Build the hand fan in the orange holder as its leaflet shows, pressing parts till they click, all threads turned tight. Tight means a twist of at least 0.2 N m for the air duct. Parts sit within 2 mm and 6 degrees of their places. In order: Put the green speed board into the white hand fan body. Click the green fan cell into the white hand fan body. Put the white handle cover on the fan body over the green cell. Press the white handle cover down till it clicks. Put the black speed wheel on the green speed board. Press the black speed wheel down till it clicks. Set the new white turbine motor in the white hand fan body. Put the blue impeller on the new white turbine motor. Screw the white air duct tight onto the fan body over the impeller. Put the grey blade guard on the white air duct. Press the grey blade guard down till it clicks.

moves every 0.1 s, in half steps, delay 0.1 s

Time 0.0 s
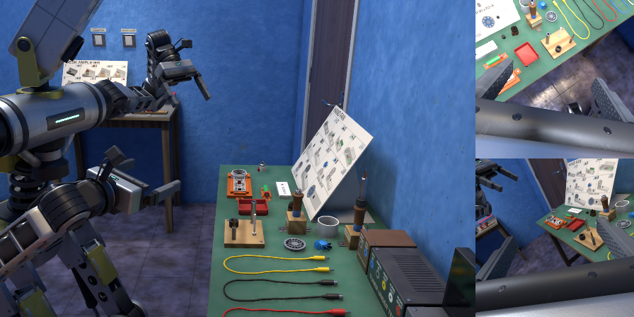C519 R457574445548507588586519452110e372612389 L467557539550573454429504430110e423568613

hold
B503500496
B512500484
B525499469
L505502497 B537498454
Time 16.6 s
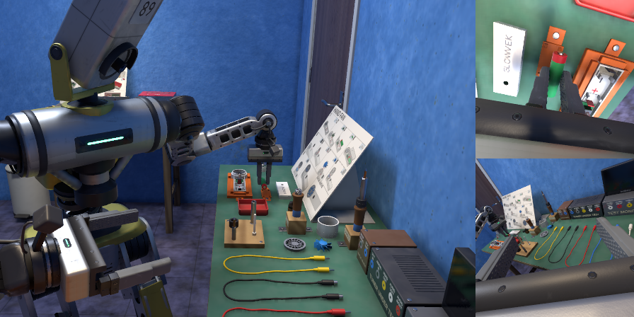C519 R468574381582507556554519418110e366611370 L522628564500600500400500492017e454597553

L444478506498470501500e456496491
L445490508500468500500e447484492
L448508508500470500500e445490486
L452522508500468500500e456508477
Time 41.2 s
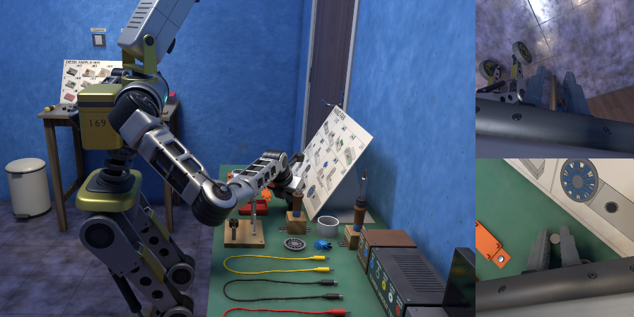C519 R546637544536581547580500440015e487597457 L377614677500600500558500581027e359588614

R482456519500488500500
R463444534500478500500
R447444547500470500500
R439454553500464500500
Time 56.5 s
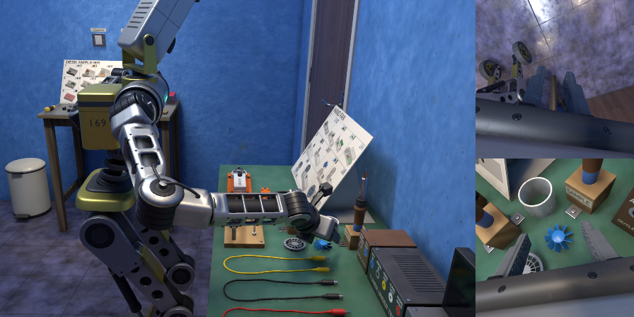C519 R556630481546564561580500440072e462583429 L378614677500600500558500581027e359588614

hold
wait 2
R506516506499500498489
R512530511
R509530511
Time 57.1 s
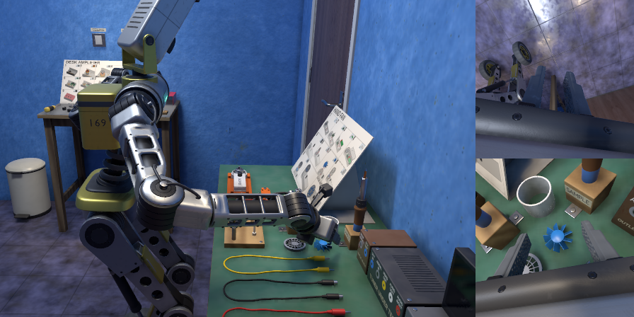C519 R557631481546564561580499440061e462584429 L377614677500600500558500581027e359588614

R505520504
R501512502
R500506500500500500484
R500502500
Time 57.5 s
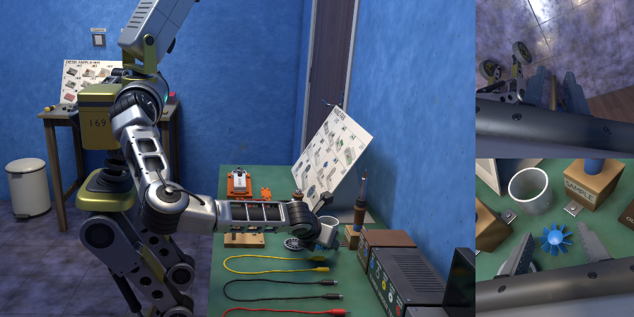C519 R558636482546564561580499440061e464587431 L377614677500600500558500581027e359588614

R500502500
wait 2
R500490500
R500476500
R499444503
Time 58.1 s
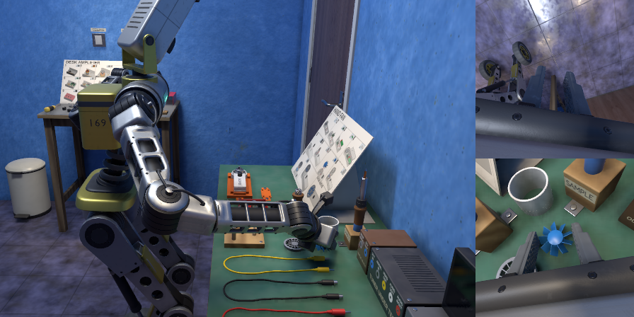C519 R558636482546564561580499440046e464587431 L378614677500600500558500581027e359588614

R497420509500498500500
R492406517500496500500
R486402526500494500500
R481402537500492500500
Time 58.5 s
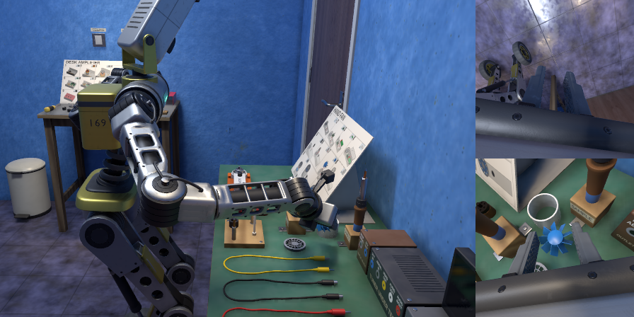C519 R557620485546564562581499441046e464581428 L378614677500600500558500581027e359588614

R477408549501488502500
R472420562501484502500
R465432574500482500500
R460446581500482500500
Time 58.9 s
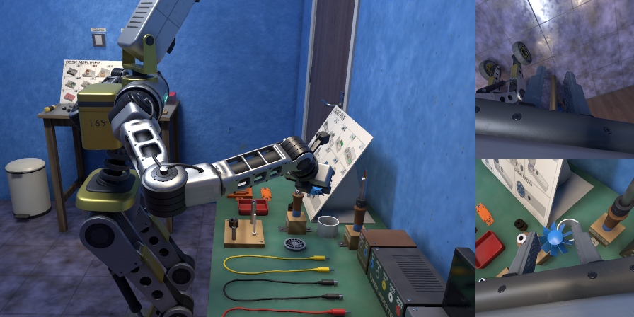C519 R552600495540564565585500448046e466576428 L378614677500600500558500581027e359588614

R456460589500480500500
R454474593500476500500e536504522
R453486596500476500500
R451496597502476499500
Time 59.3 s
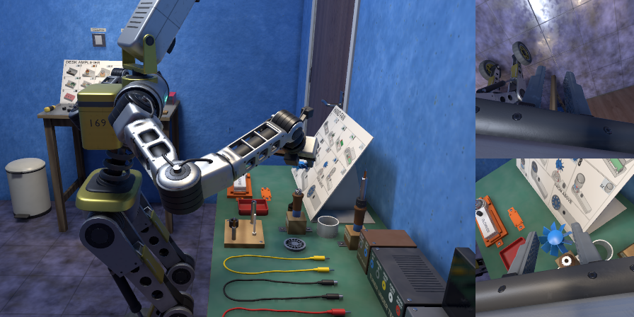C519 R543591514529565570592499462046e473576432 L378614677500600500558500581027e359588614

R451506597502476499500
R451514597501478502500
R453520596500478500500
R454524593500478500500
